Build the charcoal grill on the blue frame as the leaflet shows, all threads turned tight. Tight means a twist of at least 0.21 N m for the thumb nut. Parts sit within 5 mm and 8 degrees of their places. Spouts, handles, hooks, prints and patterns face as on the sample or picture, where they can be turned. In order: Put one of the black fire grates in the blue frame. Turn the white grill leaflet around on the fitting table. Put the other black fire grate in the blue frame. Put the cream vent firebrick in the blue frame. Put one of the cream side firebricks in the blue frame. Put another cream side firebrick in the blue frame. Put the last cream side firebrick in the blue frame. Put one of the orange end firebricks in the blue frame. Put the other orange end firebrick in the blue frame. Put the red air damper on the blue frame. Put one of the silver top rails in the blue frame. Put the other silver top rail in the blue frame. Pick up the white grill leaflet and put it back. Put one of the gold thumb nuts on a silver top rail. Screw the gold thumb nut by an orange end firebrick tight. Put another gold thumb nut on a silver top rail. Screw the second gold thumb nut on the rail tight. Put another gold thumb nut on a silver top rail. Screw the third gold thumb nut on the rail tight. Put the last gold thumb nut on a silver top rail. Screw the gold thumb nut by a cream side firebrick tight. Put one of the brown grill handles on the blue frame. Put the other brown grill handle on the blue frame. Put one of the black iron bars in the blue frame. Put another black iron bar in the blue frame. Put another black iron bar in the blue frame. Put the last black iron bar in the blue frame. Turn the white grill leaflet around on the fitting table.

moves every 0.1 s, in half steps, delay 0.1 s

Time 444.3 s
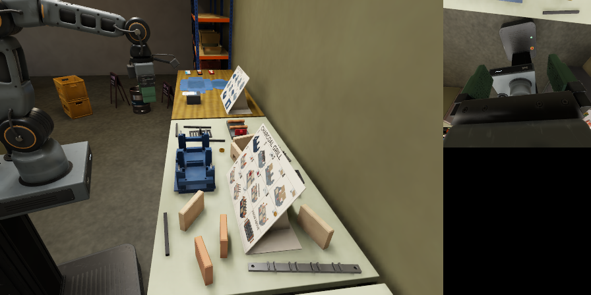C530 R448568443500600499540499408094e366509420

B566502537
B562502534
B556502531
B548502527
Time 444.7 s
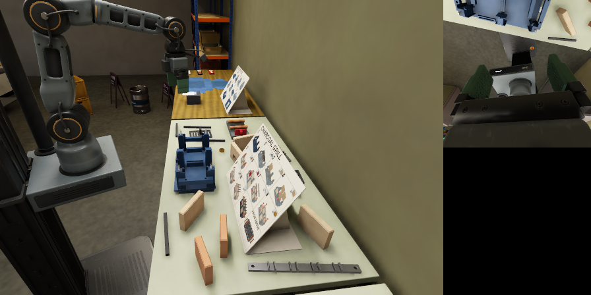C530 R469568467500600499549499413094e390509435

B539501521
B529501514
R499498496 B519501509
hold
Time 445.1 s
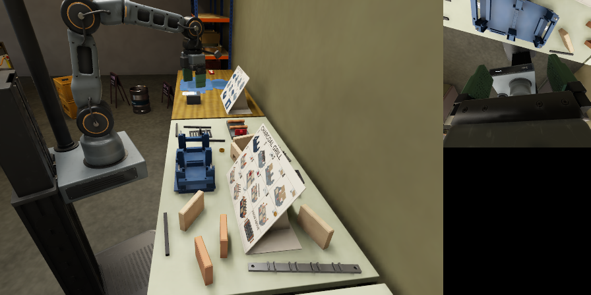C530 R481569483500600499555499416094e404509445

hold
hold
hold
hold
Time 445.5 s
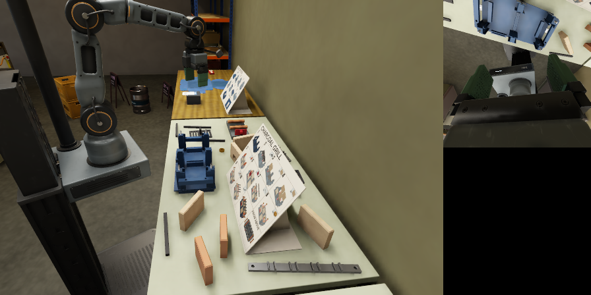C530 R482568484500600499556499417094e406509446

hold
hold
E492500
E469500
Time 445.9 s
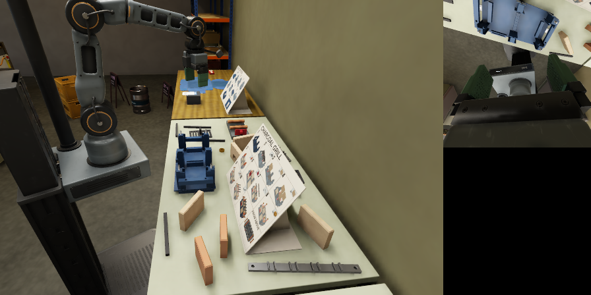C530 R482568484500600499556499417094e406509446

E435500
E403500
E383500
E380500
